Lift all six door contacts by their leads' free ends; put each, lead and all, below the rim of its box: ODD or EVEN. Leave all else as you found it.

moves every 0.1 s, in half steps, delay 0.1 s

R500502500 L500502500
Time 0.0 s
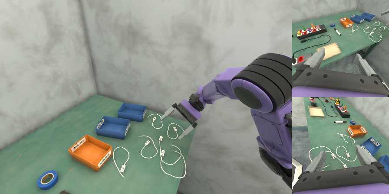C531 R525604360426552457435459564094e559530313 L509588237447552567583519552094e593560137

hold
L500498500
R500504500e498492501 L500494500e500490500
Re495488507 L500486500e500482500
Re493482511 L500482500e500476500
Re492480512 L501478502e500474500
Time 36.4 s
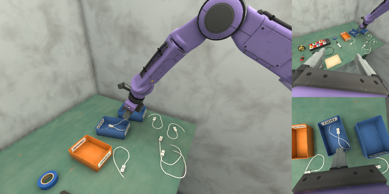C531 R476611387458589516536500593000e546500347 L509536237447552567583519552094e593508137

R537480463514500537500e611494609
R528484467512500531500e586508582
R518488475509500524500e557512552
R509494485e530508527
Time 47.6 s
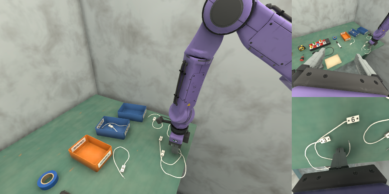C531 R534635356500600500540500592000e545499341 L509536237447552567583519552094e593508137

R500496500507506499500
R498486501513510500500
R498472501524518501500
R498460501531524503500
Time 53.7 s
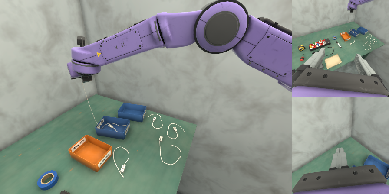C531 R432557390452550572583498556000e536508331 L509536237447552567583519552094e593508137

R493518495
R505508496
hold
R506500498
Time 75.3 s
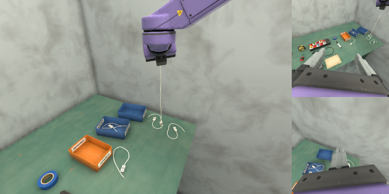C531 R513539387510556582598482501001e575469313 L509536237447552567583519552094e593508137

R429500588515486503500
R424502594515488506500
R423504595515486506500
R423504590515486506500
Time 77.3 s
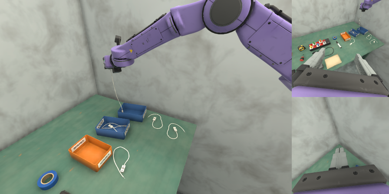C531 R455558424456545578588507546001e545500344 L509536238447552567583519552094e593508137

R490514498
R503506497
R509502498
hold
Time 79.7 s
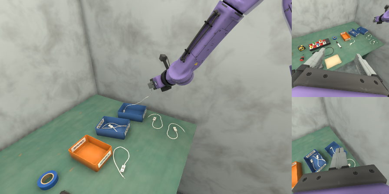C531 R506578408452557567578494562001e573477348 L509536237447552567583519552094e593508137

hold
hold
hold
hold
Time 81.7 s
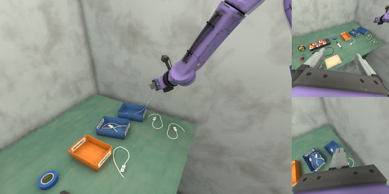C531 R508578408452557567578493562001e573477348 L509536237447552567583519552094e593508137

hold
hold
hold
hold
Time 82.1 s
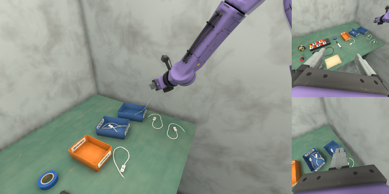C531 R508578408452557567578493562001e573477348 L509536237447552567583519552094e593508137

hold
hold
R491508505498498501500
R480518511497494500500
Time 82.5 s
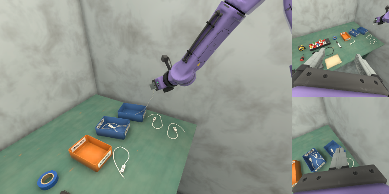C531 R508578408452557567578493562001e573477348 L509536237447552567583519552094e593508137

R458536521496488501500
R438554532493482501500
R420568541491478502500
R412576550488474502500
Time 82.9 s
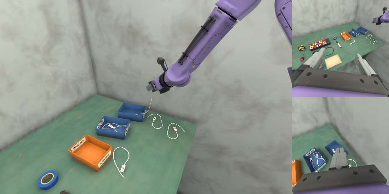C531 R502583411448558563575495566001e572482355 L509536237447552567583519552094e593508137

R421580564488472502500
R436578577488470502500
R457576591488470502500
R468572595490470500500
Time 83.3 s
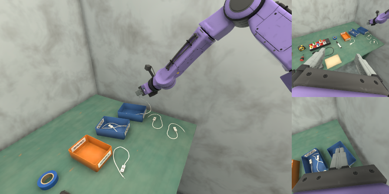C531 R489594419440562551565499576001e571499371 L509536237447552567583519552094e593508137

R466562579494474499500
R455552556499480498500
R446542538503484497500
R437530520509488498500
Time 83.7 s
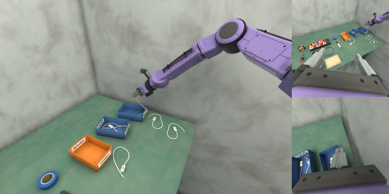C531 R481607435433564536550503586001e575520382 L509536238447552567583519552094e593508137

R427520505512490498500
R420516490514492499500
R423520472515492496500
R440526454517492492500
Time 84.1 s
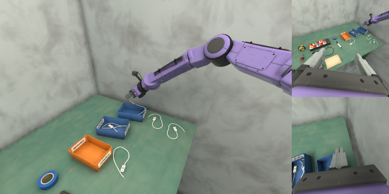C531 R469611438432563536545498589001e565531379 L509536237447552567583519552094e593508137

R490526443512492486500
R546528445505494483500
R565544463499494483500
R549566478496496483500
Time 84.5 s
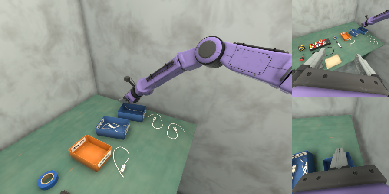C531 R465615429434566537540488591001e558528374 L508536237447552567583519552094e593508137

R522572492497496484500
R503560497498498488500
R499536498
R500516497
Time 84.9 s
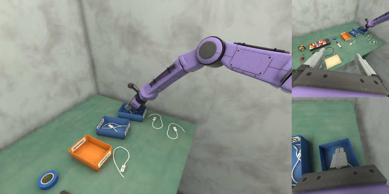C531 R472625427439571535537486592001e557531374 L509536238447552567583519552094e593508137

hold
R502502499
hold
R497504500500498500519
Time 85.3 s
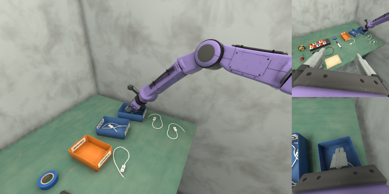C531 R472627426440572535536486592001e557532374 L509536237447552567583519552094e593508137

hold
hold
hold
R501502502
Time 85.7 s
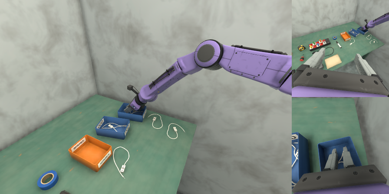C531 R472628426440572534536486592020e557532374 L509536237447552567583519552094e593508137

R506496498
R512486493
R529464482
R544446472
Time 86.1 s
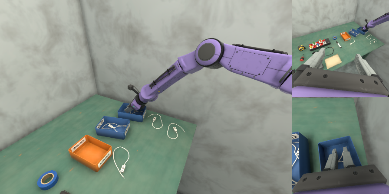C531 R472627426440572534535485592020e558531374 L509536238447552567583519552094e593508137

R564434461e540390499
R579432454e549386494
R592440449e557390490
R598454447499502498500e564404490
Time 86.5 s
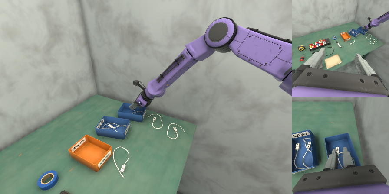C531 R482616420440572534535486592020e564514375 L509536237447552567583519552094e593508137

R598466447
R589472451
R568480460e536446481
R547488472e518460481
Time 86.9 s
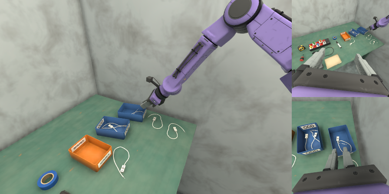C531 R499608411440572534536486592020e575500374 L509536238447552567583519552094e593508137

R524494486
hold
hold
hold
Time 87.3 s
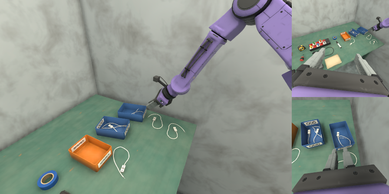C531 R505606407440572534536486592020e578495372 L509536237447552567583519552094e593508137

R500504503505494493493
R500506503513490487500
R498508507519482479500
R499510508521480472500
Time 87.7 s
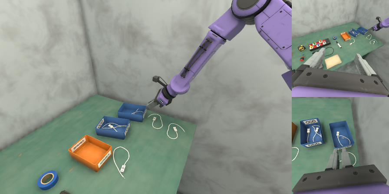C531 R505607407442573535533482593013e576495370 L509536237447552567583519552094e593508137

R499512511522476470500
R502512512522474467500
R502512512521472468500
R502512512521472468500
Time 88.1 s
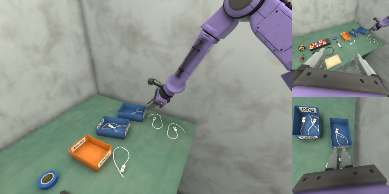C531 R505608409450578537516466593013e566494364 L509536237447552567583519552094e593508137

R502512512518472468500
R502512512518470468500
R502512512515470467500
R503514513513468469500
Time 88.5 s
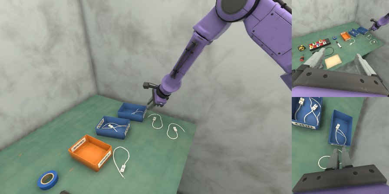C531 R505610411458582539495455589013e559494358 L509536237447552567583519552094e593508137

R505516519511468468500
R506520526511468468500
R508526535508466468500
R508530542507468471500
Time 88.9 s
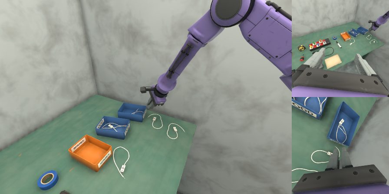C531 R506612414468587538466452581013e556497357 L509536237447552567583519552094e593508137

R510528541504474476500
R509522534505480483500
R505514519
hold
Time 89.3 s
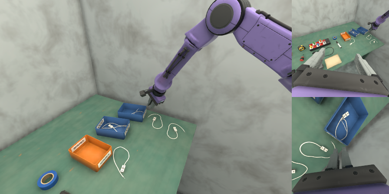C531 R507617421475590536446456572013e557503363 L509536238447552567583519552094e593508137

hold
R499500498500500500500
hold
R500502500
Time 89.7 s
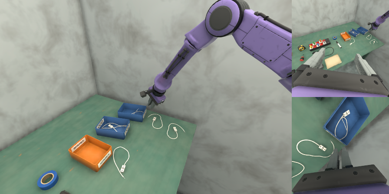C531 R507617422476590536443456570013e557504364 L509536237447552567583519552094e593508137

R500502500499500498500
R502504499493500495500
R502506499487500490500
R502512499477500485500e538522544
R503514500472500481500
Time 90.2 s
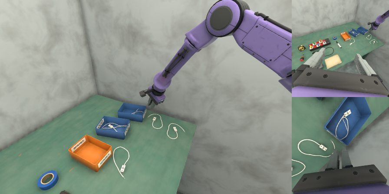C531 R507618422478592533442460571013e558504365 L509536237447552567583519552094e593508137

R503516500467500478500
R503516500467500478500
R502524499471500483500
R502534499476500486500
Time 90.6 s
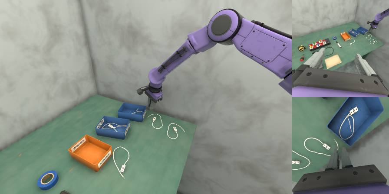C531 R508620422490598516439481577013e563512374 L509536238447552567583519552094e593508137

R502544499484500490500
R500548500489500493500
R500552500493500495500
R500550500495500497500
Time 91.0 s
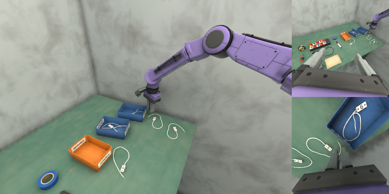C531 R508626422497600504438495578013e562523376 L509536237447552567583519552094e593508137

R500544500495500497500
R498534501496500498500
R498522501
hold
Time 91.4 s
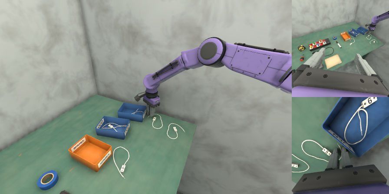C531 R508634422500600501438499578013e560532376 L509536237447552567583519552094e593508137

hold
hold
hold
R500504500500500500497
hold
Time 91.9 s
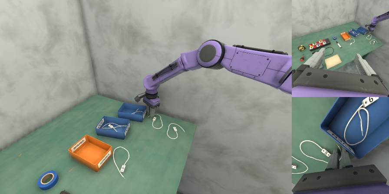C531 R508635422500600501438499578013e560533376 L509536237447552567583519552094e593508137

R498504501500500500497
hold
R498504501500500500497
hold
